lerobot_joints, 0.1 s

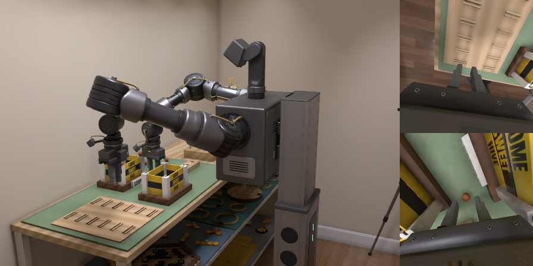R joints 103 7 -122 82 -62 17 -90, 576 -102 59, 0 0 -100, 97 -26 0, 37. L joints 127 45 -123 121 -73 19 -19, 454 325 191, 0 0 -100, 0 -100 0, 21. Torso joints 687. Base. Camera -464 1445 727, 44 -86 -25, -89 -45 -2
{"right_j1.pos": 102.5, "right_j2.pos": 6.8, "right_j3.pos": -121.7, "right_j4.pos": 81.5, "right_j5.pos": -61.7, "right_j6.pos": 16.5, "right_j7.pos": -89.7, "right_grip.pos": 34, "left_j1.pos": 126.5, "left_j2.pos": 44.9, "left_j3.pos": -122.9, "left_j4.pos": 120.7, "left_j5.pos": -72.5, "left_j6.pos": 18.5, "left_j7.pos": -19.0, "left_grip.pos": 19, "t1.pos": 687.4, "forward.pos": 0.0, "left.pos": 0.0, "turn_left.pos": 0.0}

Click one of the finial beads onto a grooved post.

{"right_j1.pos": 101.5, "right_j2.pos": 6.6, "right_j3.pos": -122.0, "right_j4.pos": 81.1, "right_j5.pos": -61.3, "right_j6.pos": 15.8, "right_j7.pos": -89.7, "right_grip.pos": 34, "left_j1.pos": 126.5, "left_j2.pos": 44.9, "left_j3.pos": -122.9, "left_j4.pos": 120.6, "left_j5.pos": -72.5, "left_j6.pos": 18.5, "left_j7.pos": -19.1, "left_grip.pos": 19, "t1.pos": 687.4, "forward.pos": 0.0, "left.pos": 0.0, "turn_left.pos": 0.0}
